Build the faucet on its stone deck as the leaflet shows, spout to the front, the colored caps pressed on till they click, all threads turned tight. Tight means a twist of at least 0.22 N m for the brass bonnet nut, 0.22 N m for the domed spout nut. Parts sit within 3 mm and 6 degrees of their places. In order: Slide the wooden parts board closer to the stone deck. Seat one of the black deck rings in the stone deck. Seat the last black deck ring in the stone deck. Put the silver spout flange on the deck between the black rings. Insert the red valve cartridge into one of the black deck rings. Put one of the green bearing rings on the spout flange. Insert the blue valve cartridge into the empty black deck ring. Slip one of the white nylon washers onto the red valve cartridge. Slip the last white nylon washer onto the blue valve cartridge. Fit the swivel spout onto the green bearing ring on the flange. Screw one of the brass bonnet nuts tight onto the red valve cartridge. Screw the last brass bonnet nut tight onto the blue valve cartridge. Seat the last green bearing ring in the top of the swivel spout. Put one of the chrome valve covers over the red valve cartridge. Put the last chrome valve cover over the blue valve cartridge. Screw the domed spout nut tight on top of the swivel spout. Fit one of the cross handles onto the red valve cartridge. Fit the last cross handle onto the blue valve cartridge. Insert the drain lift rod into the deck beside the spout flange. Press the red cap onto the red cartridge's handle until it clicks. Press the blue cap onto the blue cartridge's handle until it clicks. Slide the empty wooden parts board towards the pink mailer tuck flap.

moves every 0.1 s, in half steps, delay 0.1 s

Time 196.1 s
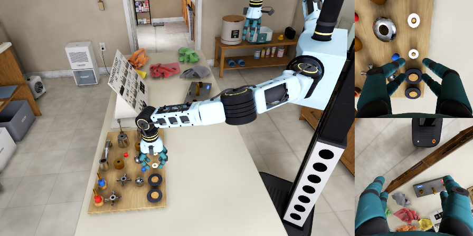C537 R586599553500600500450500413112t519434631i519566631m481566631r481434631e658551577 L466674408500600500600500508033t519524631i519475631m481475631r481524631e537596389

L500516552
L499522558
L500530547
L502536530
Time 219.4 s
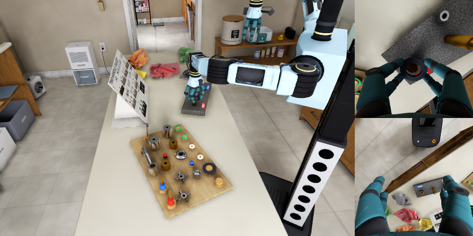C537 R586599554500600500450500413112t519434631i519566631m481566631r481434631e659551577 L513671521500600500575501566038t519527631i519473631m481472631r481527631e532597449

hold
hold
L500498494
hold
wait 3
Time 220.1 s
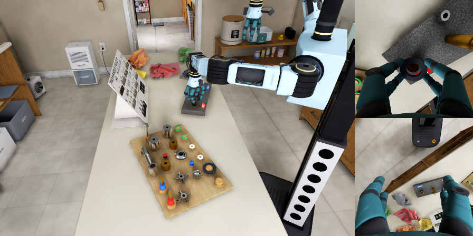C537 R586599554500600500450500413112t519434631i519566631m481566631r481434631e658551577 L513671521500600500575500566038t519527631i519473631m481472631r481527631e532597449

L499506496
L498516494
L499526493
L500532494
L502536496
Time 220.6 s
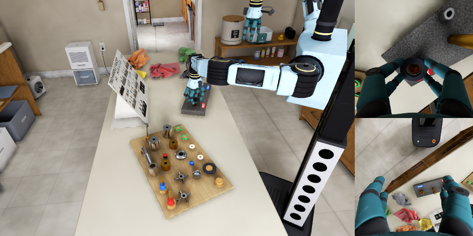C537 R586599554500600500450500413112t519434631i519566631m481566631r481434631e658551577 L513674521500600500575500566038t519527631i519473631m481472631r481527631e532598449

L500534497t500496499i500506499m500507499r500494499
L502524499t500499500i500502500m500502500r500498500
Lt500501500i500499500m500499500r500501500
L502504499t500503500i500497500m500497500r500503500
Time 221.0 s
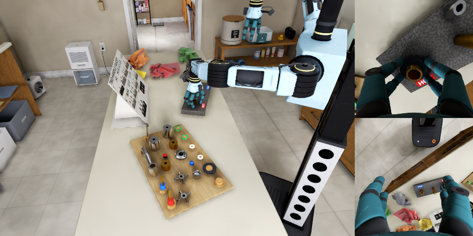C537 R586599554500600500450500413112t519434631i519566631m481566631r481434631e659551577 L513679520500600500575500566039t519528631i519473631m481471631r481527631e532601450

Lt500505500i500495500m500495500r500505500
Lt500507500i500493500m500494500r500508500
Lt500506500i500495500m500496500r500509500
Lt500505500r500508500
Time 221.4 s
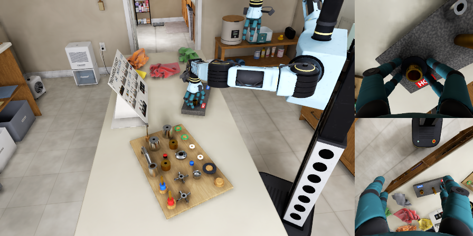C537 R586599554500600500450500413112t519434631i519566631m481566631r481434631e658551577 L513679521500600500575500566050t519534631i519467631m481466631r481531631e532602450

L500498497r500506500
L500484497m500498500r500504500e500488500
L500468497r500501500e499476498
L500440497t500498500i500503500m500503500r500497500
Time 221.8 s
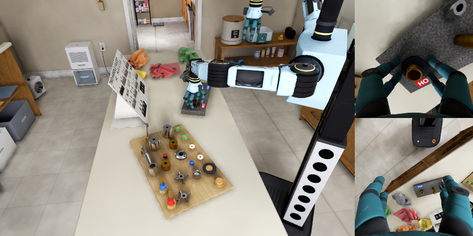C537 R586599554500600500450500413112t519434631i519566631m481566631r481434631e658551577 L513678521500600500575500566055t519537631i519466631m481465631r481538631e532601450

L502422496t500494500i500508499m500509499r500490500
L503418497t500498500i500502500m500503500r500497500
L503428497i500497500m500498500
L502452499t500501500
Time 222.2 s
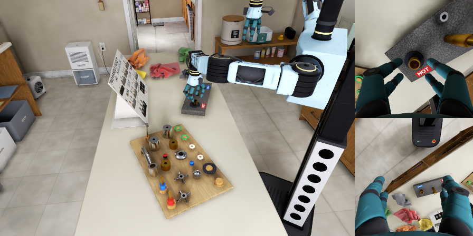C537 R586599554500600500450500413112t519434631i519566631m481566631r481434631e659550578 L513667520500600500575500566048t519534631i519470631m481470631r481533631e531595448

hold
hold
hold
hold
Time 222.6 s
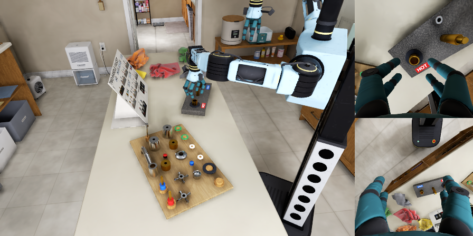C537 R586599554500600500450500413112t519434631i519566631m481566631r481434631e658550578 L513663521500600500575500566053t519534631i519465631m481466631r481534631e531593447

L504498473500510500500t500503500i500497500m500497500r500503500
L505500444500524500500
L508500407500542500500t500502500i500498500
L509502380500554500500e478488383
L512502362500562497500e484484369
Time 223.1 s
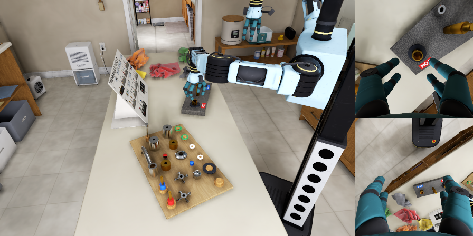C537 R586599554500600500450500413112t519434631i519566631m481566631r481434631e659550578 L513663514499600500582501558058t519537631i519463631m481463631r481536631e529592441

L513504353499566498500
L513502351499568498500
L513504351499568498500
L513504351499568498500
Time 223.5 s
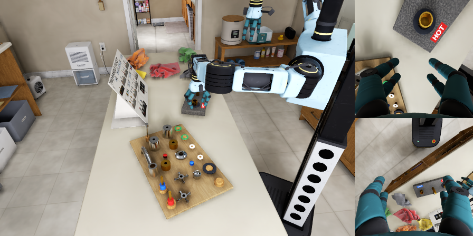C537 R586599553500600500450500413112t519434631i519566631m481566631r481434631e659551577 L515663493499600500596501527058t519537631i519463631m481463631r481537631e528590419

L513504351499568498500
L513504351499568498500
L514504352499570498500
L514504352497570500500
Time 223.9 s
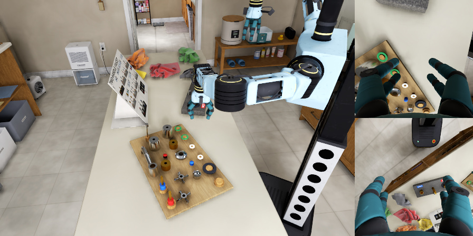C537 R586599553500600500450500413112t519434631i519566631m481566631r481434631e658551577 L516664472499600501600501495058t519537631i519463631m481463631r481537631e533591396

L514504352497568500500
L514504352497568500500
L514504352497568500500
L513504351497568500500
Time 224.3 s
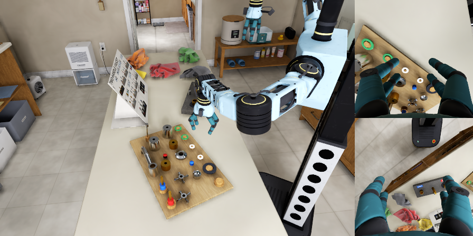C537 R586599553500600500450500413112t519434631i519566631m481566631r481434631e658551577 L518664446499600501589501454058t519537631i519463631m481463631r481537631e547595376

L513504353497568500500
L513506356497566500500e620534438
L512512365497562500500
L512530393497550500500
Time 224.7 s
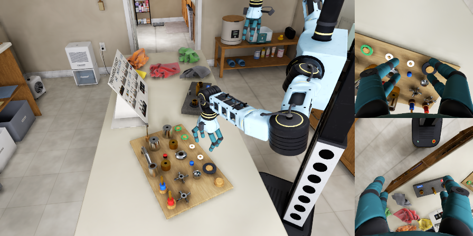C537 R586599553500600500450500413112t519434631i519566631m481566631r481434631e658551577 L520665423499600501566501425058t519537631i519463631m481463631r481537631e566600362

L509546424497536500500
L505546456497520500500
L502536480
L502522493
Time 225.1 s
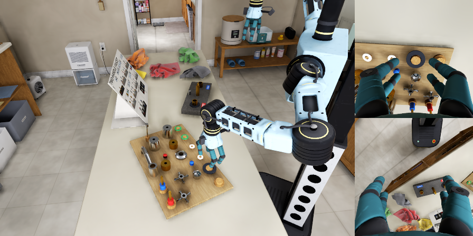C537 R586599553500600500450500413112t519434631i519566631m481566631r481434631e658550578 L521671409500600501548501412058t519537631i519463631m481463631r481537631e577603358

L503512497
hold
L503500500500500500500
hold
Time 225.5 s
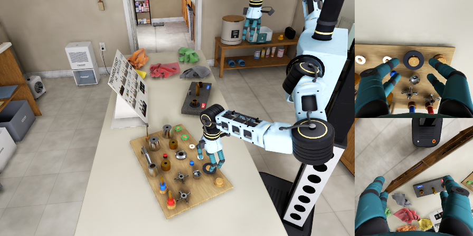C537 R586599553500600500450500413112t519434631i519566631m481566631r481434631e658550578 L521674408500600500546500411058t519537631i519463631m481463631r481537631e577603358

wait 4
L503500503
hold
hold
L503498500
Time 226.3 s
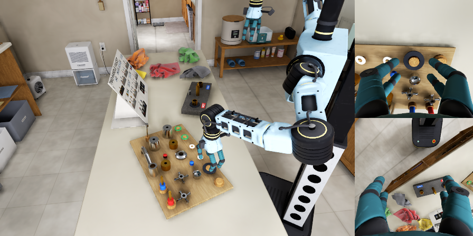C537 R586599553500600500450500413112t519434631i519566631m481566631r481434631e658550578 L521674409500600500546500411058t519537631i519463631m481463631r481537631e577603358

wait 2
L503522500
L503546500
L503558500
L504554499
